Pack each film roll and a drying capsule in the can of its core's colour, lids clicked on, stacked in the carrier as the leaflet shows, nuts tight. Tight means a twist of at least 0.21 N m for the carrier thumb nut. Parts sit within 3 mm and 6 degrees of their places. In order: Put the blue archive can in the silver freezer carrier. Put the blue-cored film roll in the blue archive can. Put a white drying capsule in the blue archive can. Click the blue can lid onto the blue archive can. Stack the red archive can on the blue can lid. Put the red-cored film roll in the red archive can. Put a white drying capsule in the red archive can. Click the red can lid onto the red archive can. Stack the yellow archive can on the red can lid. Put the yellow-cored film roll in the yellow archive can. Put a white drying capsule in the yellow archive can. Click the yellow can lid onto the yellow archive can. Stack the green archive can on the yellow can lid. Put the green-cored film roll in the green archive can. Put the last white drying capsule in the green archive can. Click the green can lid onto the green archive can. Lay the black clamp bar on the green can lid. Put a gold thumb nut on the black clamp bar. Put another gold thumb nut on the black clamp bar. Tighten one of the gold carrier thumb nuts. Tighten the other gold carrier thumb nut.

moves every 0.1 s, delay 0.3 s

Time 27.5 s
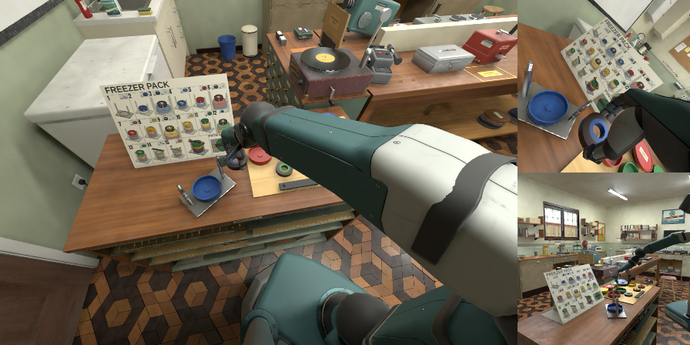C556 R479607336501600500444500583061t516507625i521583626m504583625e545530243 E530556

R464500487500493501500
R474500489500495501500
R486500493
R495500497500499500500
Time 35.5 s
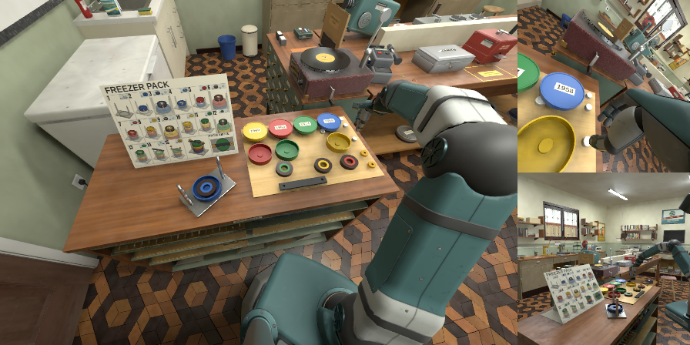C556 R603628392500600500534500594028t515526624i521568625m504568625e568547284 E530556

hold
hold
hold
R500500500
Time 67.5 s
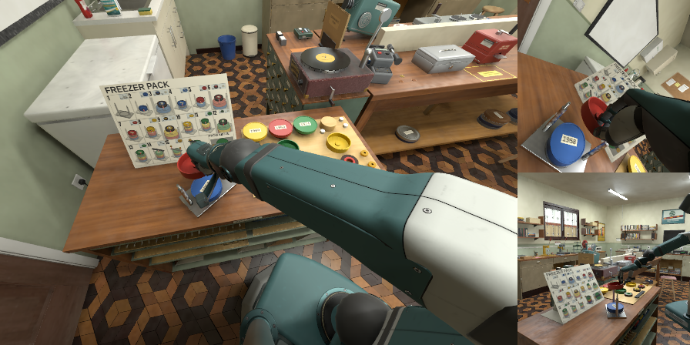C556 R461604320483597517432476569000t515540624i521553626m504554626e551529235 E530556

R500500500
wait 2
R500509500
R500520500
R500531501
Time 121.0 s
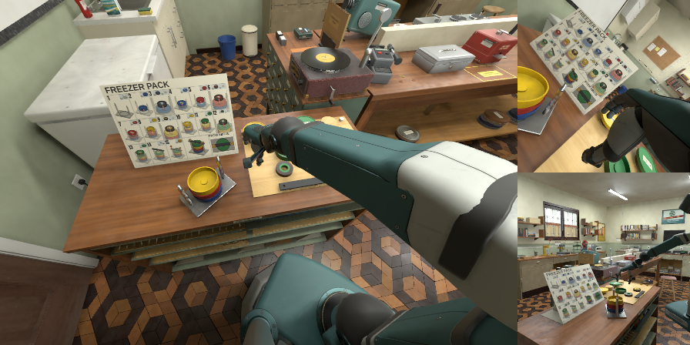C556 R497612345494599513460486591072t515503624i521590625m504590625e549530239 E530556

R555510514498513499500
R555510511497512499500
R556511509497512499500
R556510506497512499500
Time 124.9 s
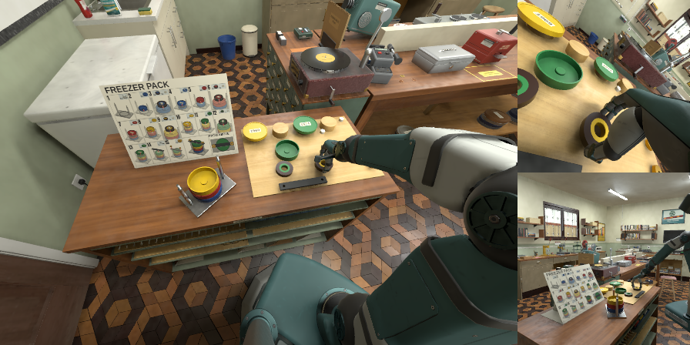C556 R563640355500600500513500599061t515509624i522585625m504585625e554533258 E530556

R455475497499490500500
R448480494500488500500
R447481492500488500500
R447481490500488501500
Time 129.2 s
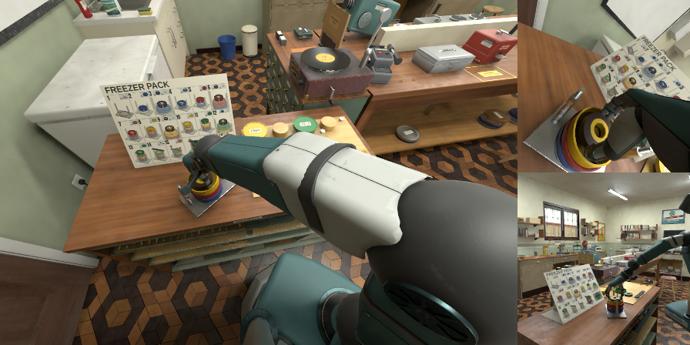C556 R452626329500600500429500571061t515508625i521584625m504585626e531534255 E530556

Rm500503500
Ri500502500
Rt500498500i500503500
Rm500502500
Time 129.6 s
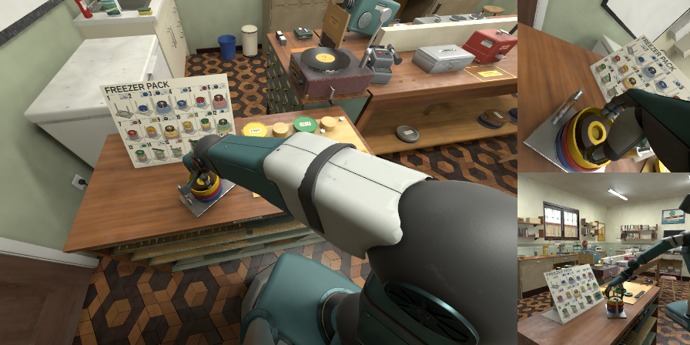C556 R452625329500600500429500571067t515506625i521587626m504588626e531534255 E530556

hold
Rt500497500i500503500
R500494500t500510500i500489500m500488500
R500483500
R500469500m500488500
R500457500t500510500i500488500m500488500
R504459509500502500500t500509500i500494500m500494500
R511472525500505499500t500509500i500494500m500494500
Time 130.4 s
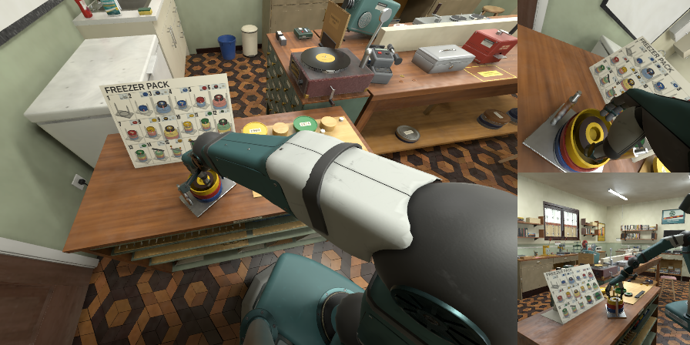C556 R452622329500600500430500571053t515512625i521580626m504580626e532534254 E530556

R517488539500508499500t500502499i500496499m500497499
R522500545500509500500t500505499i500493499m500495499
R526506546500510500500t500502499i500498499m500499499
R529507546500510500500t500506499i500498500m500499500
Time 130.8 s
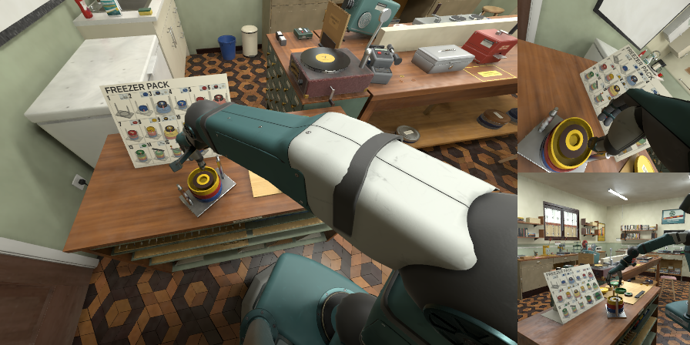C556 R454606334500600500432500573033t515523625i521571626m504571626e535533252 E530556

R531507546501509500500t500499501i500503501m500501501
R533507545501509500500
R534507543501509500500i500502500m500501500
R536507541501509500500t500499500
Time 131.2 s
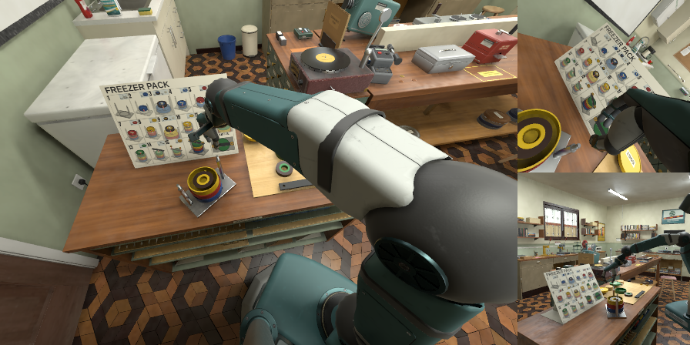C556 R464607353500600499444501583025t515527624i521566625m504567625e533535261 E530556

R538507540500509500500
R540506539500509500500
R541506537501509500500
R542506535501509500500
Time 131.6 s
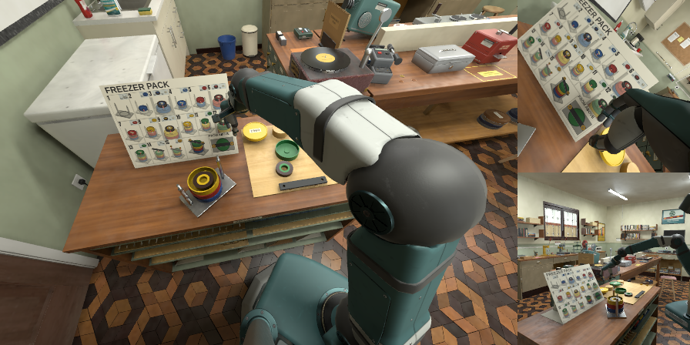C556 R478610371500600500455500590028t515525625i521568625m504568625e533539270 E530556

R543506533501509500500
R545507532500509500500
R546506530500508500500
R546506529501508500500
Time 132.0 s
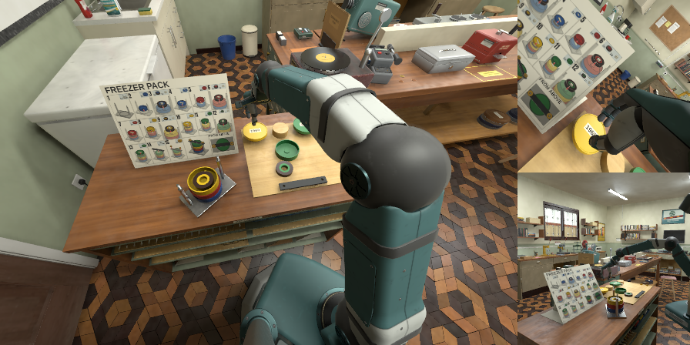C556 R495613387500600500468500595028t515525625i521568625m504568625e536543279 E530556

R548506527501508500500
R549506525500508500500
R549506523500508500500
R549506522501508500500
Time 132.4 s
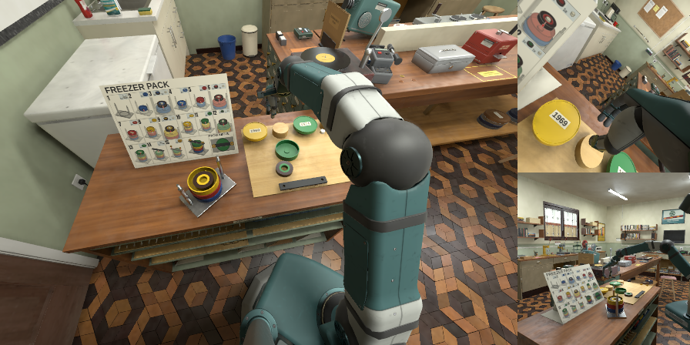C556 R515616401500600500481500598028t515525625i521568625m504568625e541548288 E530556

R551505520501508500500
R552505518500508500500
R551505517500508500500
R551505515501508500500
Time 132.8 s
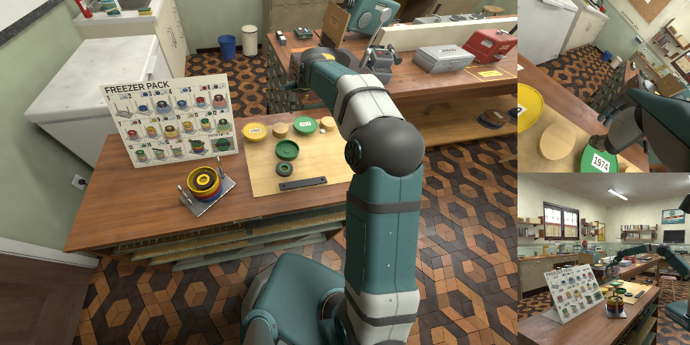C556 R535619411500600500494500600028t515525625i521568625m504568625e547554295 E530556

R553505513501507499500
R554506512501507499500
R553506510500508500500
R554505508500508500500
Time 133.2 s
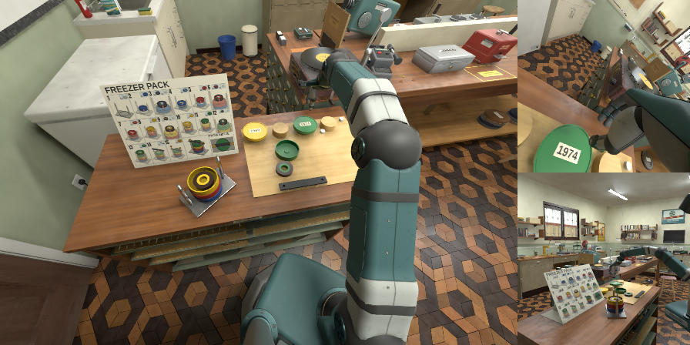C556 R557621418499600500506500600028t515525625i521568625m504568625e555561301 E530556

R553507506500507500500
R551510505500507500500
R542513503501506500500
R527516501
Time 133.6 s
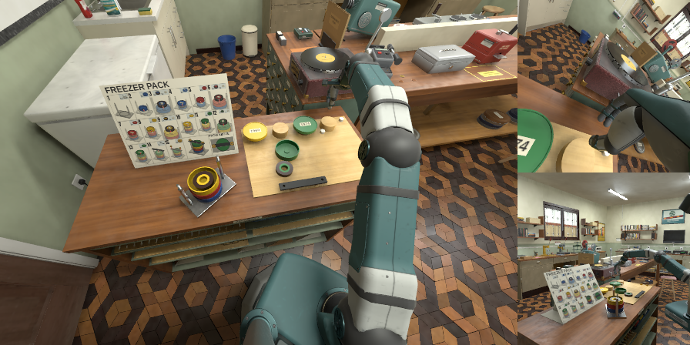C556 R581623423500600500518500598028t515525625i521568625m504568625e564570307 E530556

R513513500501501499500
R506507500500501500500
hold
hold
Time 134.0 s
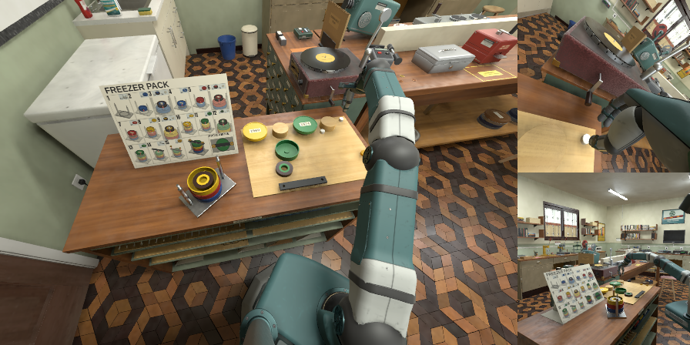C556 R598629424500600500526500597028t515525625i521568625m504568625e571579310 E530556

hold
hold
hold
hold
R500508500
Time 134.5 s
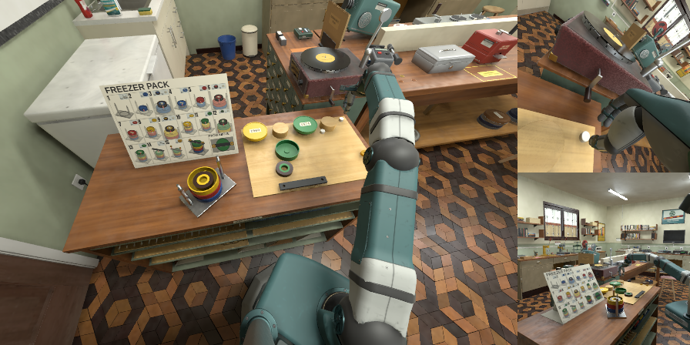C556 R599631424500600500527500596028t515525625i521568625m504568625e572580310 E530556

R500517500
R500523500
R500524501
R500522500
R500518500
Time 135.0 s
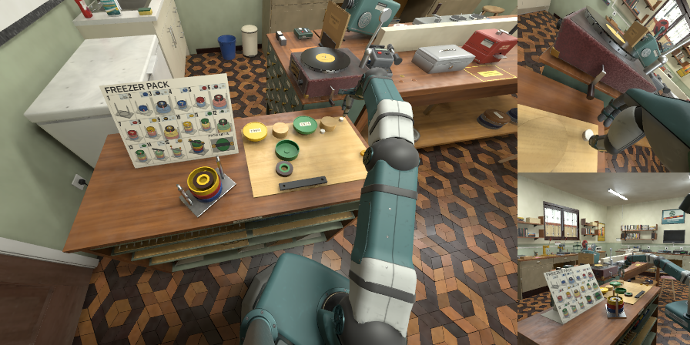C556 R599635424500600500527500596028t515525625i521568625m504568625e572580310 E530556

R500509500
hold
hold
hold
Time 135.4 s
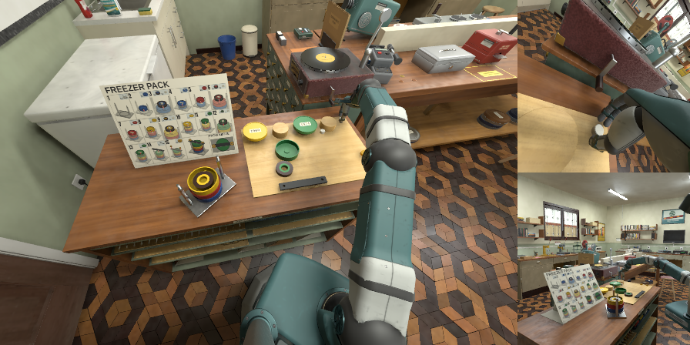C556 R599644425500600500527500596028t515525625i521568625m504568625e572582311 E530556

Rt500506500i500496500m500495500
hold
Ri500496500m500495500
Rt500505500i500496500m500495500
Rt500505500i500496500m500495500
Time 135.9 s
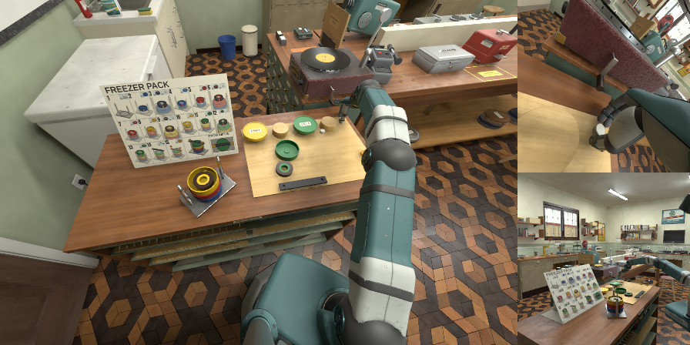C556 R599644425500600500527500596024t515527625i521567625m504566625e572582311 E530556

Rt500502500i500496500m500498500
Rt500502499i500499500
Rt500507498i500497499m500498499
R500498500t500510497i500496498m501497498
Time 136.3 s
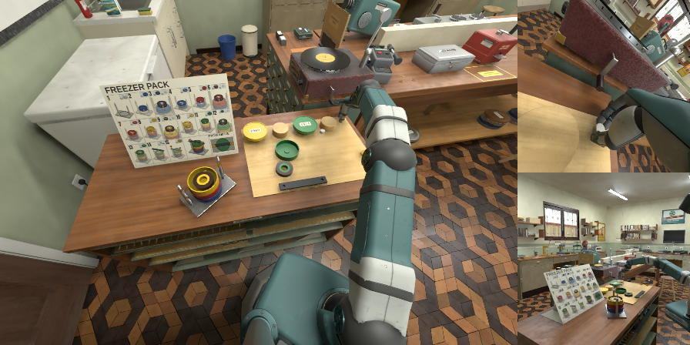C556 R599644425500600500527500596015t515532625i521563625m504562626e572582311 E530556

R500488500t500506498i500497499m500498499
R498477500
R490468499500498500500m500497499
R480466499500497500500
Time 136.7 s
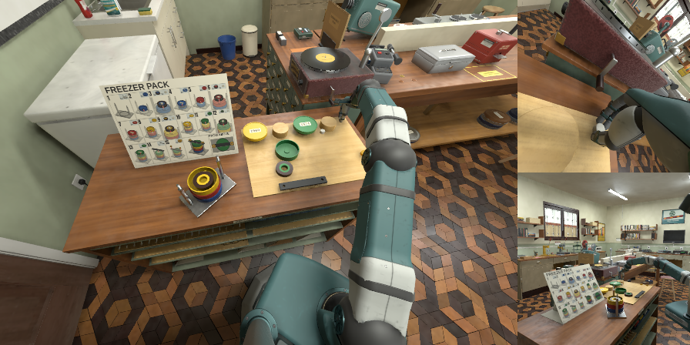C556 R599643425500600500527500596014t515533624i521562625m504562625e572582311 E530556

R466475497500495500500
R454486495500493500500
R448491493500493500500
R447492492500493500500
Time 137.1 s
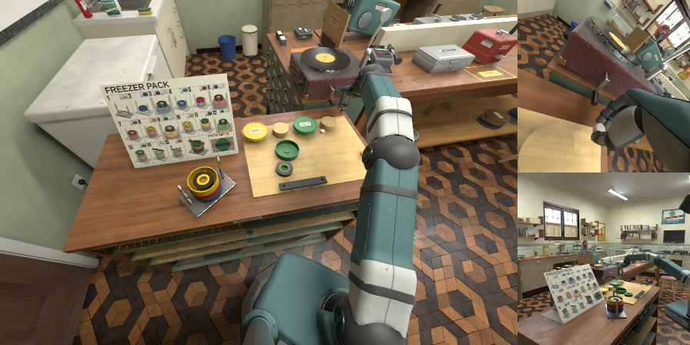C556 R593630424500600500524500597015t515532624i521562625m504562625e570578309 E530556

R447493491499492500500
R446493489499492500500
R446493487500492500500
R447493485500492500500
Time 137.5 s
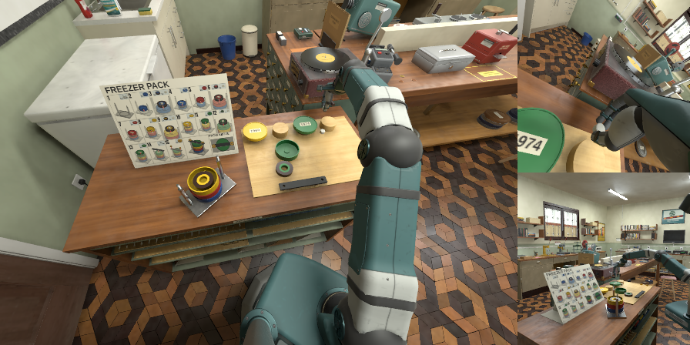C556 R571626421500600501512499599015t515532624i521562625m504562625e561567305 E530556

R448493483500492500500
R448493482500492501500t500506499i499496499
R449492480499492501500i499497499
R450492479499492500500
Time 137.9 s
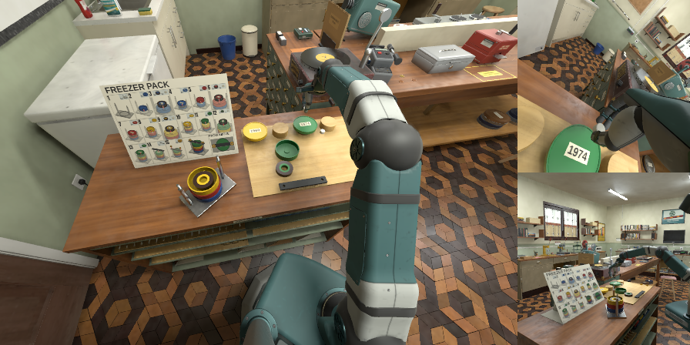C556 R548623415500600500500500600015t515532624i521562625m504562625e552559300 E530556

R450493476500492500500t501507498i500496499
R451493474500492500500
R452492473499492500500t500506498i500497499
R453492472499492500500i500496499
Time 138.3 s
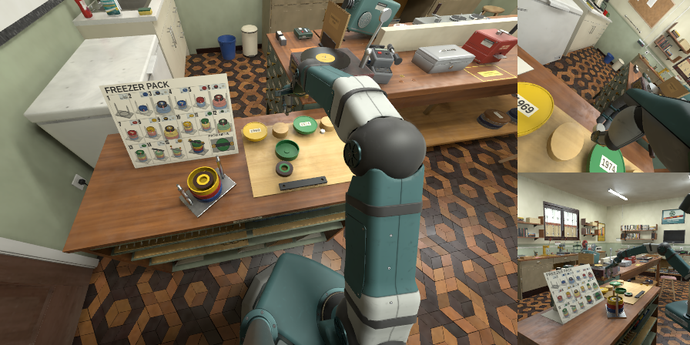C556 R526620407500600500487500599014t515532624i521562625m504562625e545552293 E530556

R454493470500491500500t500507499
R456493468500491500500t500507498
R457492466499492500500
R458492465499492500500
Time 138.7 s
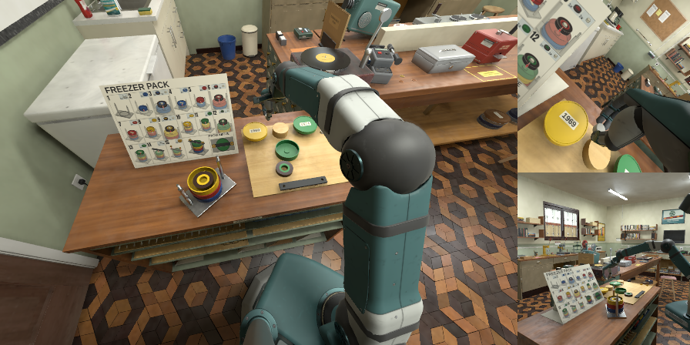C556 R506617395500600500475500597014t516533624i521562625m504562625e539547285 E530556

R459492463500491500500
R460492461500491500500
R462492460500491500500
R464492459499491500500
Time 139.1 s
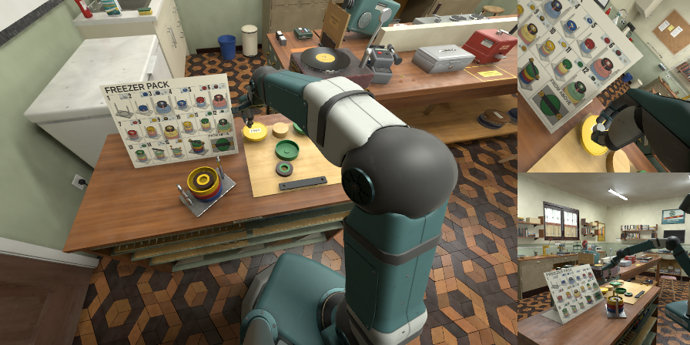C556 R488614380500600500462500592014t516533624i521562625m504562625e535542276 E530556

R466491458499491500500
R467491456500491500500
R468491454500490500500
R470491453499490500500
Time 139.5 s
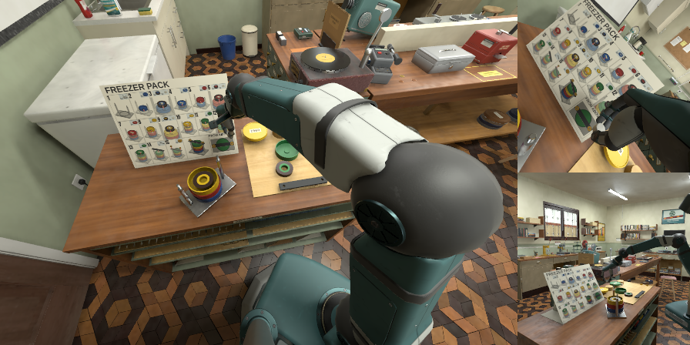C556 R472610363500600500449500586014t516533624i521562625m504562625e533537267 E530556

R473492452499491500500
R477492454499491501500
R482493462500493500500
R487495472499495500500
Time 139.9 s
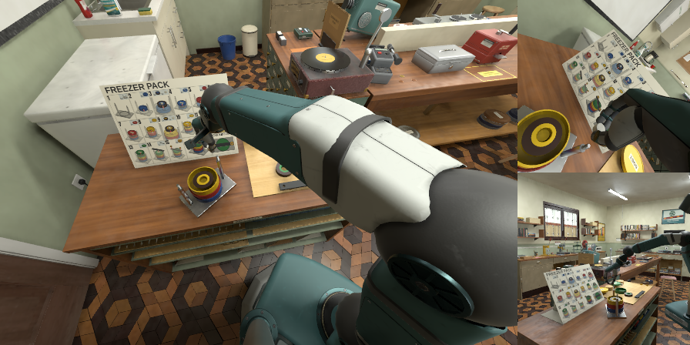C556 R459606343500600500437500578014t516533624i521562625m504562625e534534257 E530556

R492498485499497500500
Rt500504499i500497499
R499500498
hold
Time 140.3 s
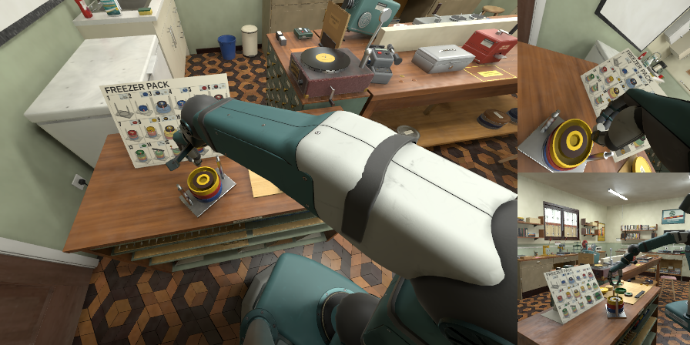C556 R453604329500600500430500571014t516533624i521562625m504562625e536532250 E530556

Rt500505499
hold
hold
R500509500
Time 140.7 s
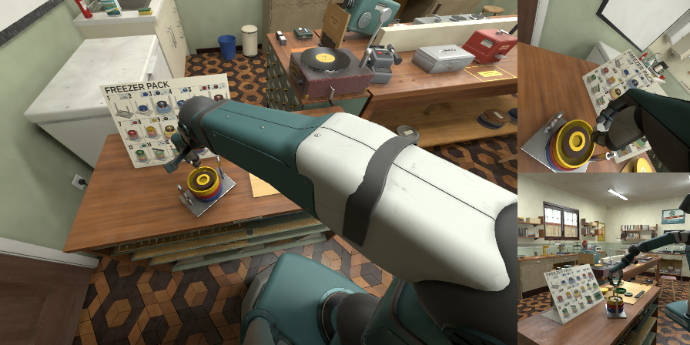C556 R452604328500600500429500571015t516532624i522562625m504561625e536532250 E530556

R500521500
R500531500
R501535499
R501531499
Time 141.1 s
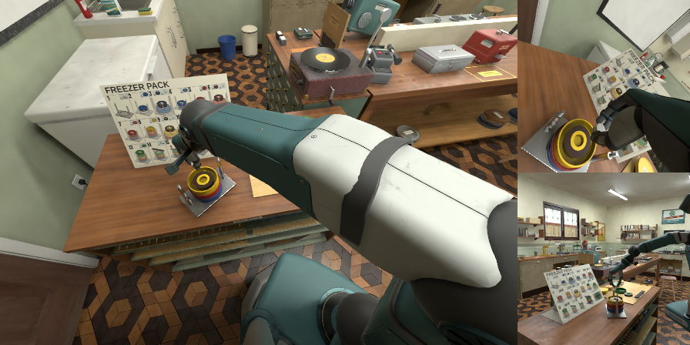C556 R452607328500600500429500571015t516532624i522562625m504561625e536532250 E530556

R501525500
R500518500
R500514500
R500507500
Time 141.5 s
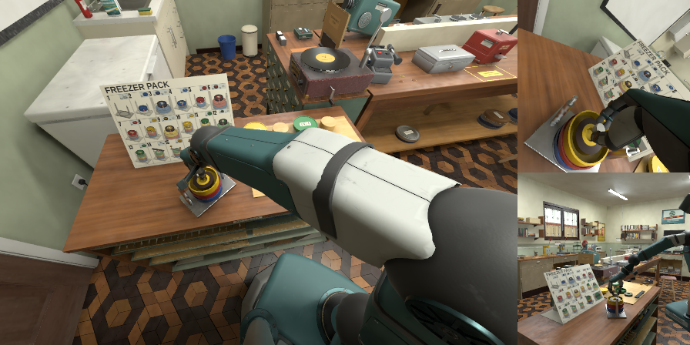C556 R452621328500600500429500571015t516532624i522562625m504561625e533533253 E530556

hold
hold
Rt500504499i499498499m500498499
Rt500501500i500499500m500499500
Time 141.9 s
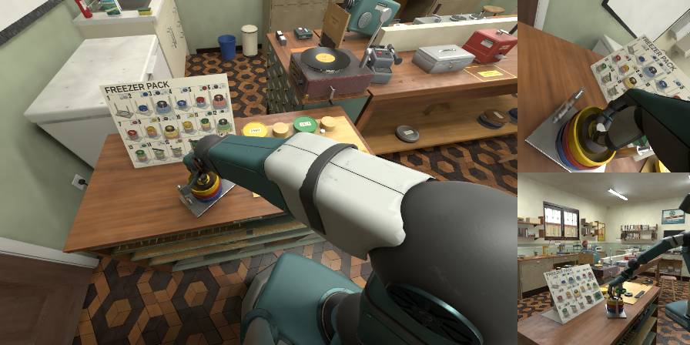C556 R452626328500600500429500571015t516532624i522562625m504561625e531534254 E530556

Rt500499500i500501500m500501500
Rt500497500i500503500m500504500
Rt500496500i500505500m500505500
Ri500504500
Ri500501500
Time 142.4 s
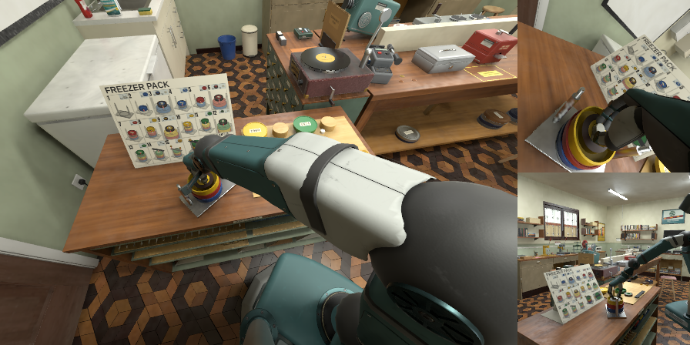C556 R452625328500600500429500571016t515531625i521562625m504562626e531534254 E530556

hold
R501498500i499500500
R500488500i500501500
R500477500
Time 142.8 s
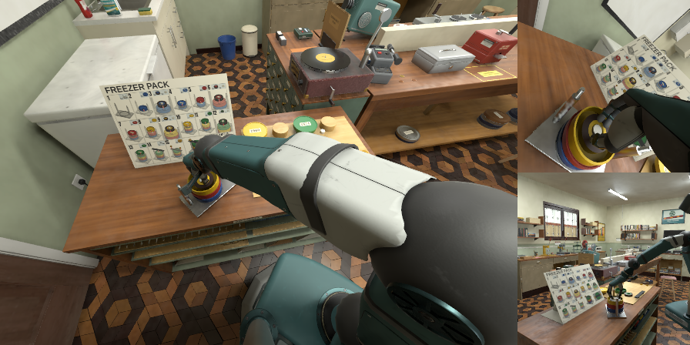C556 R452625328500600500429500571024t515528625i521566625m504567626e532534254 E530556

R500472499
R501474499
R500484500
hold
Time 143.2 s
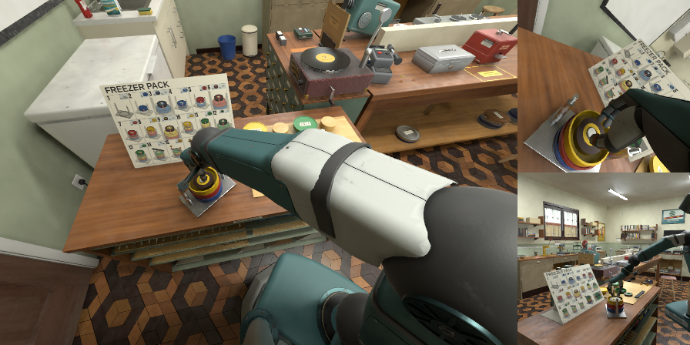C556 R452619328500600500429500571025t515527625i521567625m504567626e533533253 E530556

hold
hold
hold
hold
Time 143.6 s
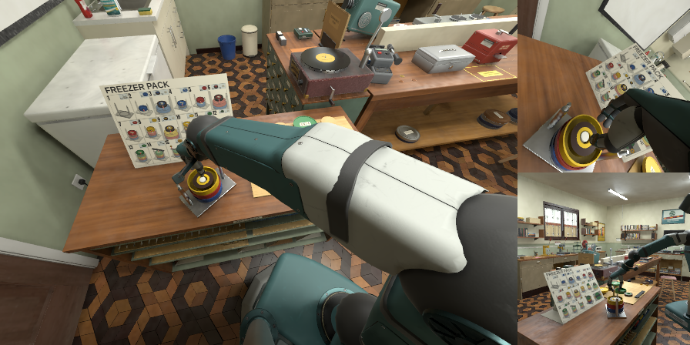C556 R452613328500600500429500571025t515527625i521567625m504567626e535533251 E530556

hold
R501487501t500488500i500511501m500511500
R503476504500501500500t500476500i500523500m500521500
R514477516500505500500t500467500i500532500m500529501
R526485531500508500500t500466496i500535494m500534497
R533493538500510500500t500475494i500524494
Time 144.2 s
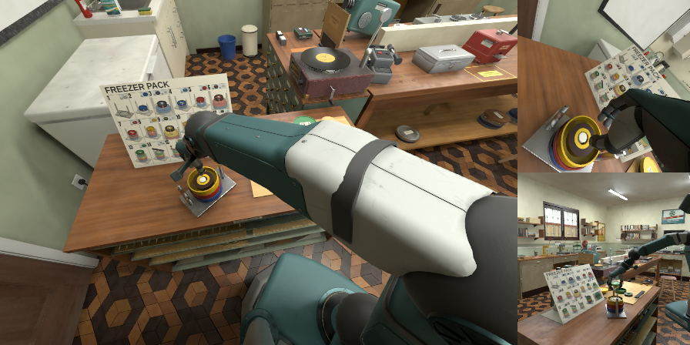C556 R453609329500600500429500571036t515522625i521573626m504572626e535532251 E530556

R537499540500511500500t500485494m501516495
R538504542500511500500
R537508544501511500500t501497498
R534513545501510500500
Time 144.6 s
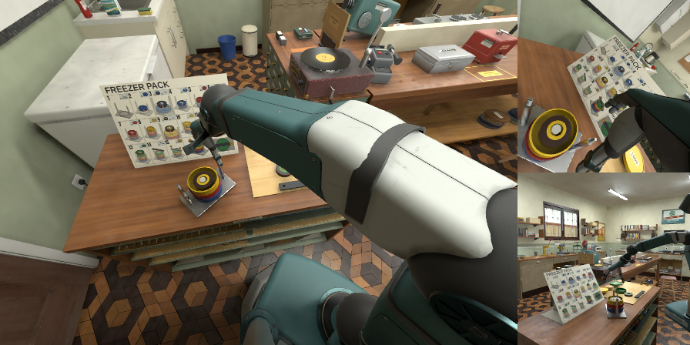C556 R464604341500600500439500579096t515485622i521611621m504608624e537532252 E530556

R531516545500509500500
R530519546500508499500t501500500
R529521546501508500500t499500500
R530521544501508500500
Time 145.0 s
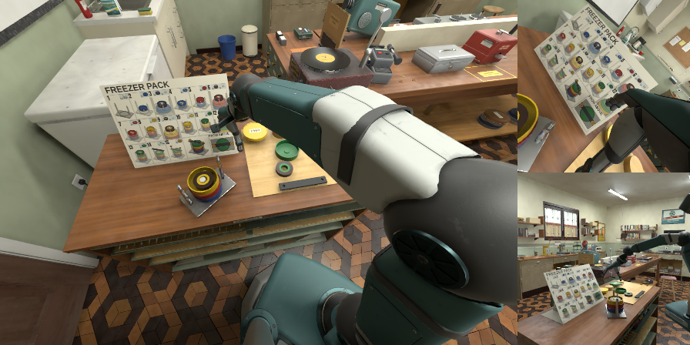C556 R478608360500600500453500588096t516480619i521613620m505613621e537534260 E530556

R529521543501507500500
R523522545501506500500
R516522545501505500500
R507518537501503500500
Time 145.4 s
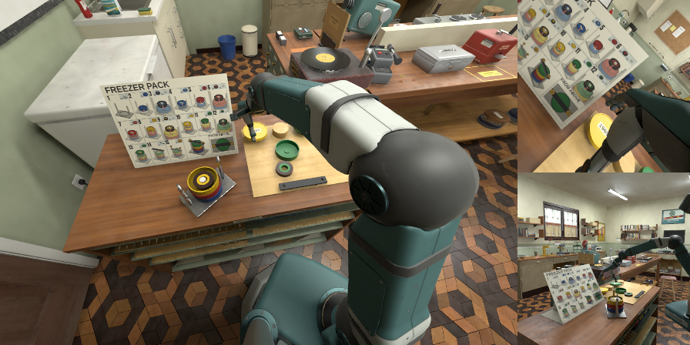C556 R490617379500600499464501593096t516480619i521613620m505613621e536540273 E530556

R501512527
R499506514
R500503505
hold
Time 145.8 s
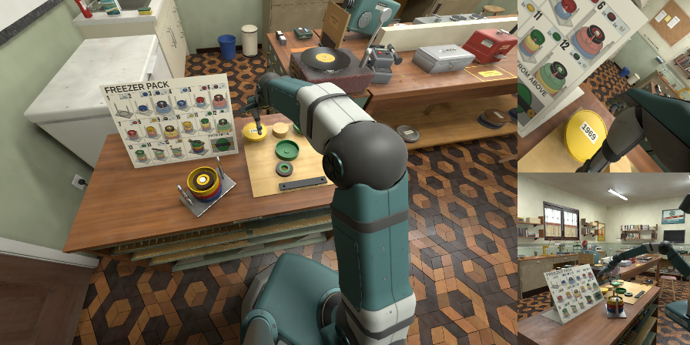C556 R495625396500600499470501595096t516480619i521613620m505613621e534549287 E530556

hold
hold
hold
hold
R500507500
